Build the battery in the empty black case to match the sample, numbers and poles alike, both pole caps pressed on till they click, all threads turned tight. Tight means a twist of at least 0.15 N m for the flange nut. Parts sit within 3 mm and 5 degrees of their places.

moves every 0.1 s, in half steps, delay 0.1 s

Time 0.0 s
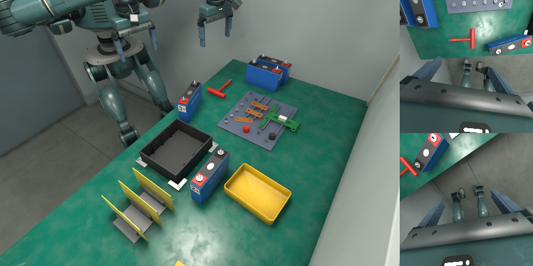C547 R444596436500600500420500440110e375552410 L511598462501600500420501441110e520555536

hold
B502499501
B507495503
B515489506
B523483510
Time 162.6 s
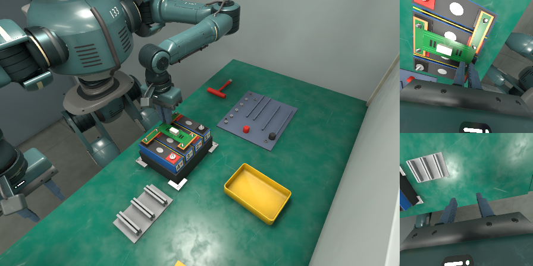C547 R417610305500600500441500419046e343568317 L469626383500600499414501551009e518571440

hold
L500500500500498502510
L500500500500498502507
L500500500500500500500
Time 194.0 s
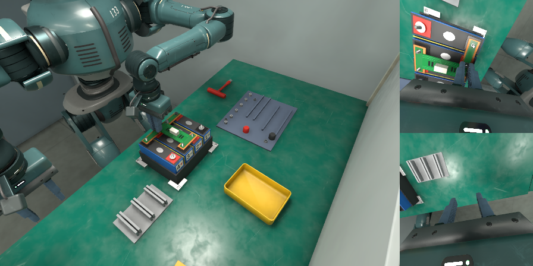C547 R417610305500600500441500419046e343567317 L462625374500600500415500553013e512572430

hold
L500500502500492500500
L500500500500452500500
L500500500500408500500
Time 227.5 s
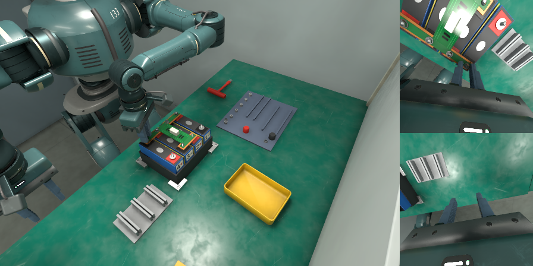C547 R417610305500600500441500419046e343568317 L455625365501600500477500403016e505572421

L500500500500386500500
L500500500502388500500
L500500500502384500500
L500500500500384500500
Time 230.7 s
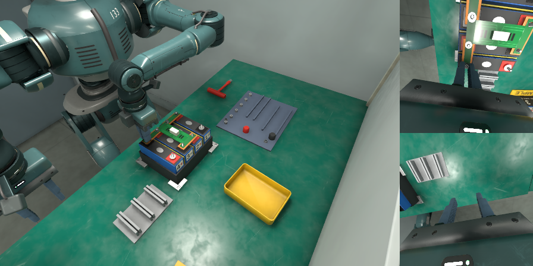C547 R417610305500600500441500419046e343568317 L455625364501600500563500422009e505571421

L502500500500614500500
L502500500498614500500
L502500500498614500500
L502500500500612500500
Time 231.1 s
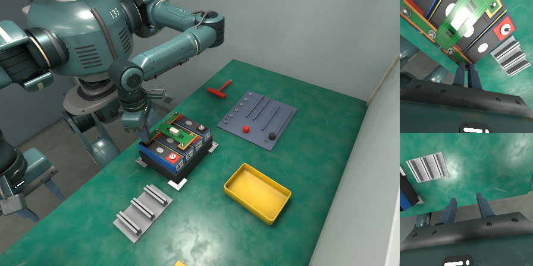C547 R417610305500600500441500419046e343568317 L455625364501600499481499402009e505571421

L502502500500614500500
L500502500500614500500
L500502500500614500500
L500502500500614500500
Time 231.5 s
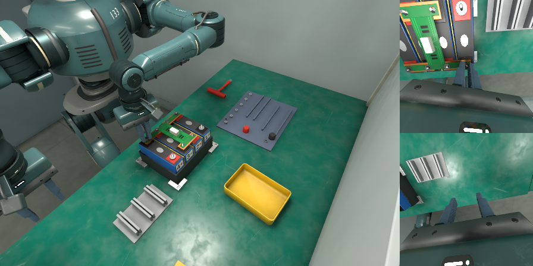C547 R417610305500600500441500419046e343568317 L455625364500600499419500442009e505572421

L500502500500614500500
L500502500500614500500
L500502500498606500500
L500502500498566500500
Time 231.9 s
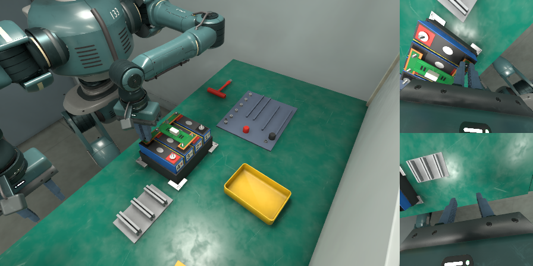C547 R417610305500600500441500419046e343568317 L455625364500600499406500535009e505572421

L500502500500522500500
hold
hold
L500500500500500500510
L500500500500500500507
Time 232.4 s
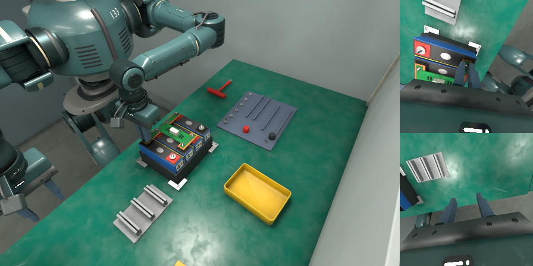C547 R417610305500600500441500419046e343568317 L455625364500600499415500552009e505572421

hold
L500500500
L500500500500490500500
L500500500500450500500
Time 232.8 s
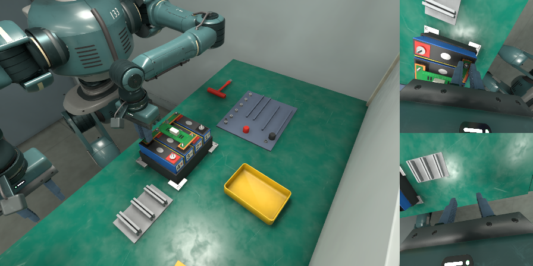C547 R417610305500600500441500419046e343568317 L455625365500600499415500552016e505572421

L500500500500408500500
L500500500500392500500
L500500500502388500500
L500500500502384500500
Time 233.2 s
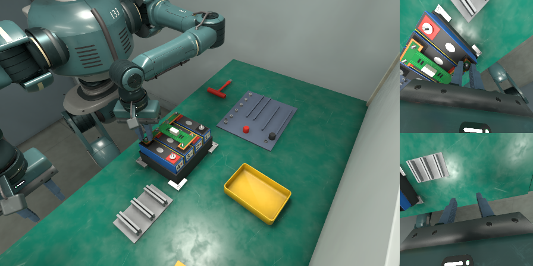C547 R417610305500600500441500419046e343568317 L455625364500600499400500497016e505572421

L500500500500384500500
L500500500500388500500
L502500500500386500500
L500500500500386500500
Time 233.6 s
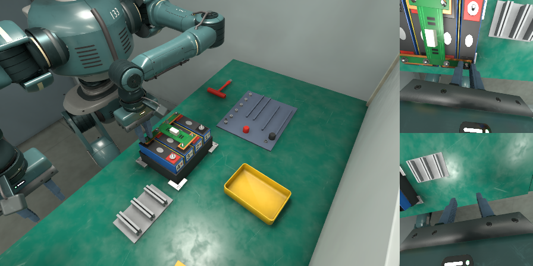C547 R417610305500600500441500419046e343568317 L455625365501600499438500421016e505572421

L500500500500386500500
L500500500502386500500
L500500500502386500500
L500500500500386500500
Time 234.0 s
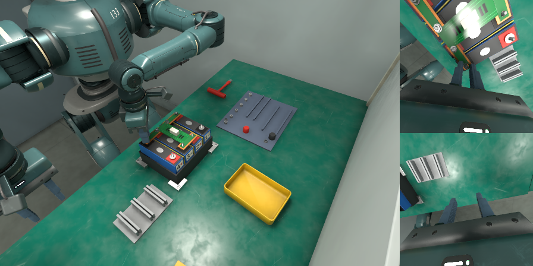C547 R417610305500600500441500419046e343568317 L455625365501600500521500402016e505571421

L500500500500384500500
L500500500500388500500
L500500500502386500500
L500500500502386500500
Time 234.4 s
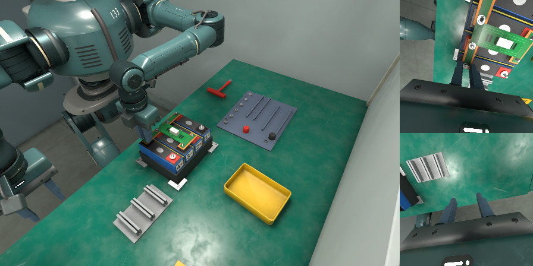C547 R417610305500600500441500419046e343568317 L455625364500600500588500453016e505571421

L500500500500386500500
L500500500500386500500
L500500500502386500500
L500500500502386500500
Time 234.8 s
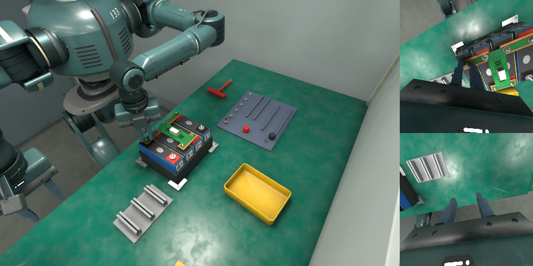C547 R417610305500600500441500419046e343568317 L455625365500600500593500537016e505571421

L500500500502386500500
L500500500502386500500
L500500500500392498500
L500500500500434498500
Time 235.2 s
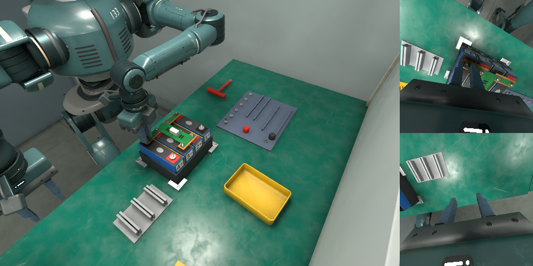C547 R417610305500600500441500419046e343568317 L455625365499600500531500595016e505570421

L500500500500478500484
hold
hold
hold
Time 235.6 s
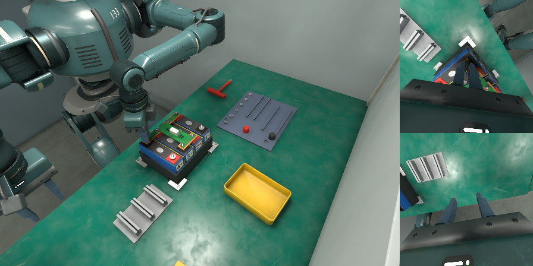C547 R417610305500600500441500419046e343568317 L455625364500600500502500600010e505570421

L500500500500508500500
L500500500500548500500
L500500500500592500500
L500500500500610500500
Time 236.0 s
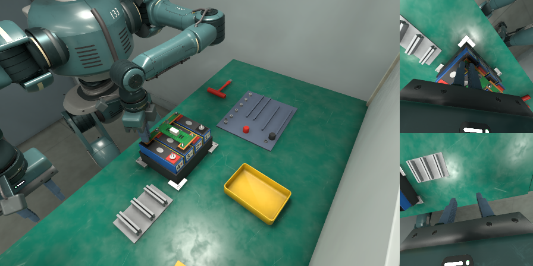C547 R417610305500600500441500419046e343568317 L455625364500600500518500598009e505570421

L500500500500614500500
L500500502498614500500
L500500502498614500500
L500500502500614500500
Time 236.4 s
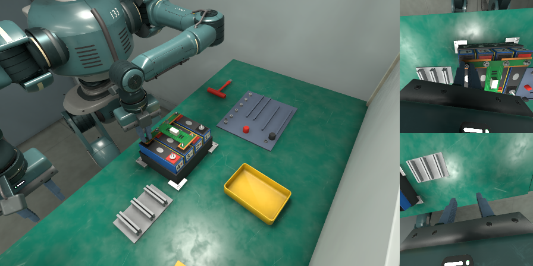C547 R417610305500600500441500419046e343568317 L455626364500600500586500551009e505571421

L500500502500612500500
L500500502500616500500
L500500502500614500500
L502500502500614500500
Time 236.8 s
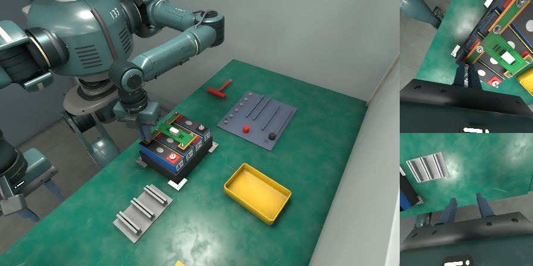C547 R417610305500600500441500419046e343568317 L455626364501600500594499467009e505571421

L502500502500614500500
L502500500500614500500
L502500500500616500500
L502500500500614500500
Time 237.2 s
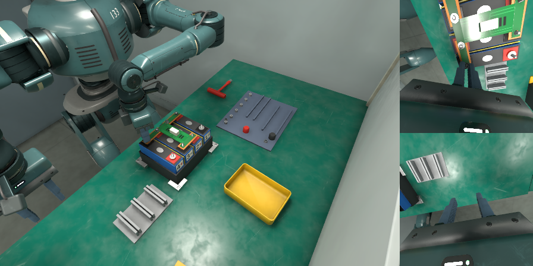C547 R417610305500600500441500419046e343568317 L455626364501600500535499406009e505571421

L502500500500614500500
L502500500500614500500
L502500500498614500500
L502500500498612500500
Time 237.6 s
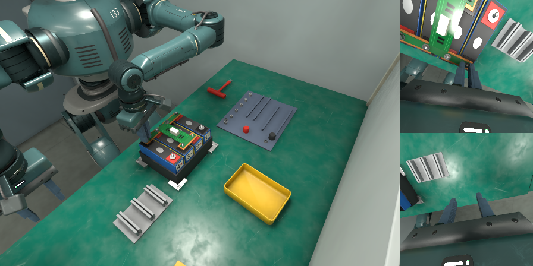C547 R417610305500600500441500419046e343568317 L455626365501600500450500413009e505572421

L502502500500614500500
L502502498500616500500
L502502498500614500500
L500502498498614500500
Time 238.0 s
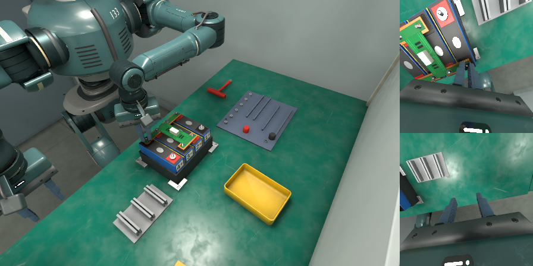C547 R417610305500600500441500419046e343568317 L455626365500600499402500482009e505572421

L500502498498606500500
L500502498500566500500
L500500498500522500500
hold
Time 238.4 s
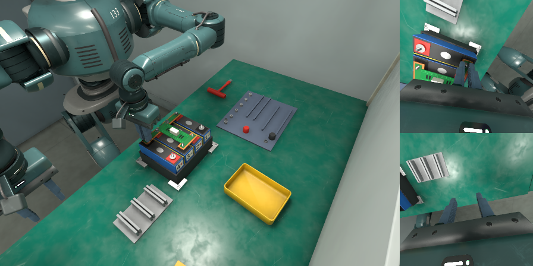C547 R417610305500600500441500419046e343568317 L455626365500600500414500551009e505572421

hold
L500500500500500500510
L500500500500500500507
hold
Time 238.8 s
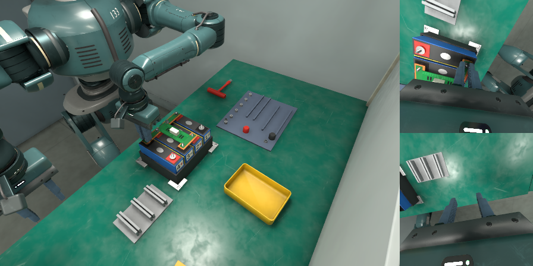C547 R417610305500600500441500419046e343568317 L455626365500600500415500552013e505572421

hold
L500500500500474502500
L500500500500428500500
L500500500500396500500
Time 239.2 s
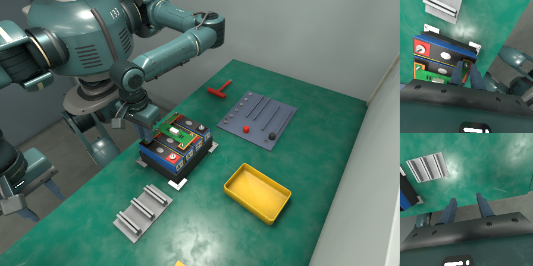C547 R417610305500600500441500419046e343568317 L455626365500600500411500545018e505572421

L500500500500386500500
L500500500500386500500
L500500500502386500500
L500500500502388500500
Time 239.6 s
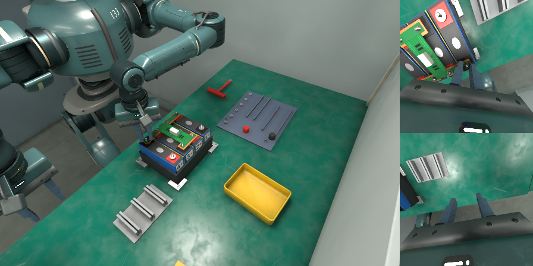C547 R417610305500600500441500419046e343568317 L455626365500600499407500464016e505572421

L500500500502386500500
L500500500500386500500
L500500500500388500500
L500500500500386500500
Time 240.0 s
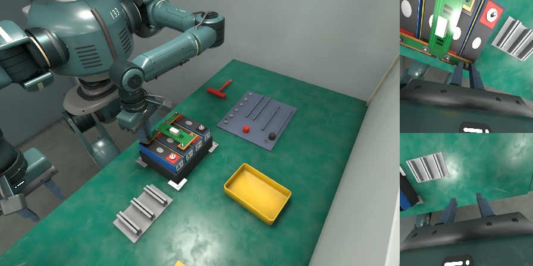C547 R417610305500600500441500419046e343568317 L455626365500600500457500410016e505572421

L500500500502384500500
L500500500502386500500
L500500500500386500500
L500500500500388500500
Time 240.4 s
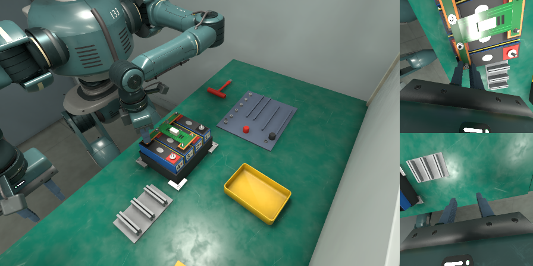C547 R417610305500600500441500419046e343568317 L455626365500600500551500414016e505571421

L500500500502386500500
L500500500502384500500
L500500500502386500500
L500500500500388500500
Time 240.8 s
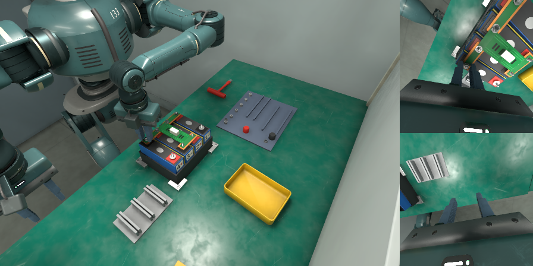C547 R417610305500600500441500419046e343568317 L455626365500600500599500484016e505571421

L500500500500386498500
L500500500502388500500
L500500500502386500500
L500500500502386500500
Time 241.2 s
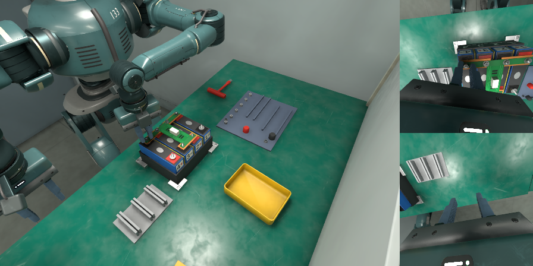C547 R417610305500600500441500419046e343568317 L455626365500600500576500565016e505570421

L498500500500386500500
L500500500500414500500
L502500500500458500500
L500500500500488500484
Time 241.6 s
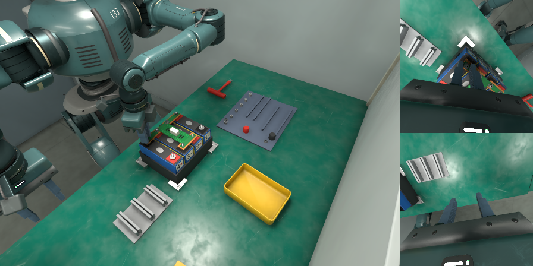C547 R417610305500600500441500419046e343568317 L455626365499600500507500600016e505570421

hold
hold
L500500500
L500500500500528500500
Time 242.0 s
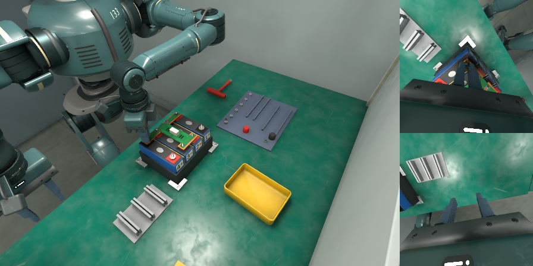C547 R417610305500600500441500419046e343568317 L455626364499600499502501600009e505570421

L500500500500574500500
L500500500500604500500
L500500500500612500500
L500500500498612500500
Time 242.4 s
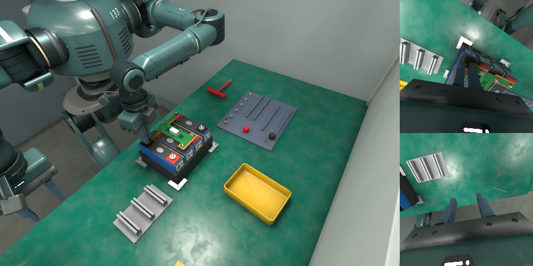C547 R417610305500600500441500419046e343568317 L455626364499600500548500588009e505570421

L500500500498614500500
L500500500498614500500
L500500502500612500500
L500500502500614500500
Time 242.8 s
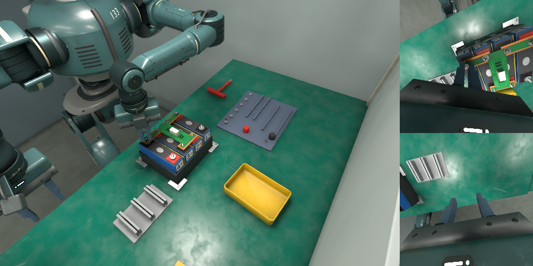C547 R417610305500600500441500419046e343568317 L455626364500600500598500520009e505571421

L500500502500616500500
L500500500498612502500
L502500500500614502500
L502500500500614500500
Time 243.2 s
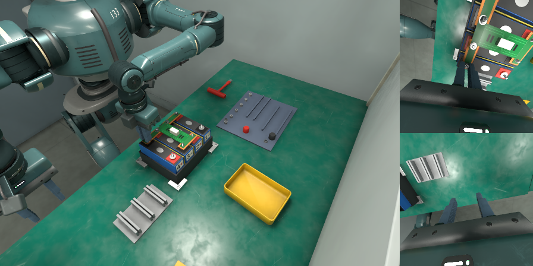C547 R417610305500600500441500419046e343568317 L455626364500600500578500438009e505571421

L502500500498614500500
L502500500498612500500
L502500500500614500500
L502500500500616500500
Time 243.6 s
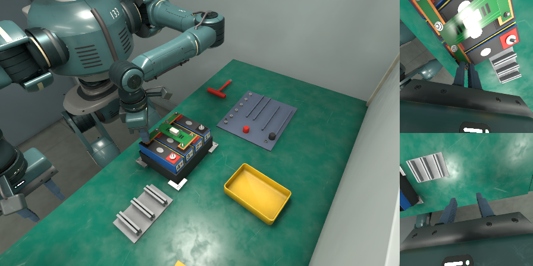C547 R417610305500600500441500419046e343568317 L455626364500600499503499400009e505572421

L502500500498612500500
L502500500498614500500
L502502500500614500500
L502502500500614500500
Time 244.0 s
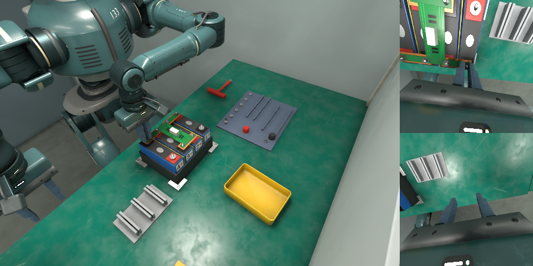C547 R417610305500600500441500419046e343568317 L455626365500600499425499434009e505572421

L500502500498612500500
L500502500498612500500
L500502500500616500500
L500502500500590500500
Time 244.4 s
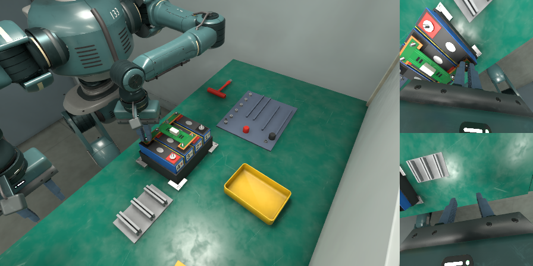C547 R417610305500600500441500419046e343568317 L455626365500600499401500514009e505572422

L500500500500542500500
hold
hold
L500500500500498500510
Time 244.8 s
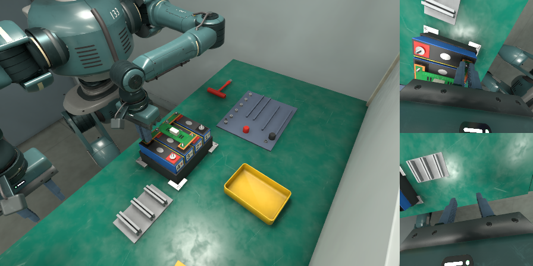C547 R417610305500600500441500419046e343568317 L455626365500600500415500553009e505572421

L500500500500500500507
hold
hold
L500500500500492500500
